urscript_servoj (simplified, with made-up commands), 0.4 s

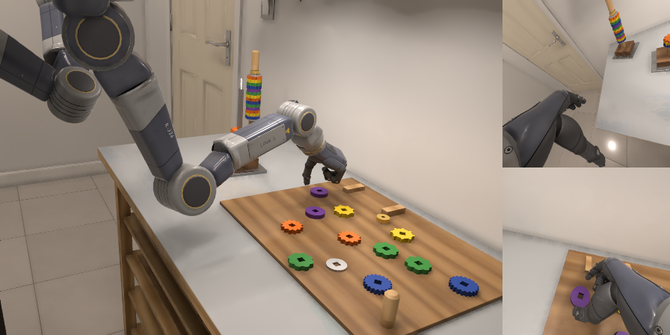R joints 50 29 -25 77 11 -62 35, 560 -475 51, 29 22 -93, 60 -80 0, 39, tips 15 10 125, 15 84 126, 6 44 74, -10 40 66, -21 39 59. L joints -53 62 61 113 -45 -97 -37, 489 163 240, 0 0 -100, -100 0 0, 96, tips 15 12 123, 21 -106 124, 4 -106 125, -13 -107 122, -28 -104 102. Torso joints 560. Base. Camera -504 -727 501, 86 36 -37, 40 -91 5
right: servoj([0.8779, 0.5122, -0.4301, 1.3432, 0.1889, -1.0754, 0.6040])
right: rq_move(153)
right: set_thumb([0.015, 0.010, 0.125])
right: set_index([0.015, 0.084, 0.126])
right: set_middle([0.006, 0.044, 0.074])
right: set_ring([-0.010, 0.040, 0.066])
right: set_little([-0.021, 0.039, 0.059])
left: servoj([-0.9310, 1.0749, 1.0660, 1.9782, -0.7820, -1.6948, -0.6373])
left: rq_move(0)
left: set_thumb([0.015, 0.012, 0.123])
left: set_index([0.021, -0.106, 0.124])
left: set_middle([0.004, -0.106, 0.125])
left: set_ring([-0.013, -0.107, 0.122])
left: set_little([-0.028, -0.104, 0.102])
set_torso([0.560])
set_base([0.000, 0.000, 0.0000])

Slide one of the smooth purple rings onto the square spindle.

right: servoj([0.8750, 0.4948, -0.4270, 1.2910, 0.1869, -1.0089, 0.5913])
right: rq_move(169)
right: set_thumb([0.015, 0.014, 0.125])
right: set_index([0.015, 0.080, 0.126])
set_base([0.000, 0.000, -0.0003])
